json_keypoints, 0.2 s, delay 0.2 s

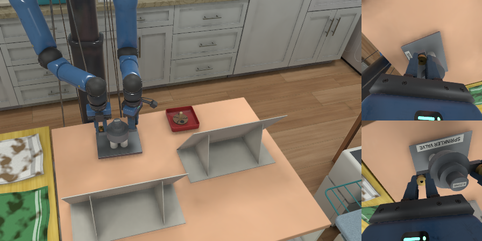R 436 106 976, 0 0 -100, -13 99 0, 22. L 416 242 976, 0 0 -100, 92 -40 0, 22. Base. Camera 1489 264 2040, -71 12 -69, 10 99 8
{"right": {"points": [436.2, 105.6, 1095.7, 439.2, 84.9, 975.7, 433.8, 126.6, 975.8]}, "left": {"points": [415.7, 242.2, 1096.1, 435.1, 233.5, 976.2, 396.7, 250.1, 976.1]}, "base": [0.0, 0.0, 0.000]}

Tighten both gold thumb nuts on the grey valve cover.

{"right": {"points": [436.0, 106.8, 1095.4, 422.9, 82.7, 975.4, 449.8, 130.7, 975.4]}, "left": {"points": [416.2, 242.3, 1095.8, 429.9, 218.1, 975.9, 402.3, 265.6, 975.8]}, "base": [0.1, -0.2, 0.000]}
